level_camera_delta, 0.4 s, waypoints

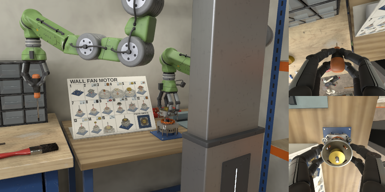R 117 299 1206, 0 100 0, 42 0 -91, 64, tips 19 -40 146, 18 40 146, -18 41 146, -18 -41 146. L -452 154 1071, 0 100 0, 98 0 18, 7, tips 19 13 146, 18 -11 146, -18 -10 146, -18 12 146. Base. Camera 423, 0 19 98, 100 -1 0

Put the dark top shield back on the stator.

R500512500501502500485t499528493i502458487m502458488r502543486 L500500500500500500493t499491497i502517492m502517492r502479490 B500500500
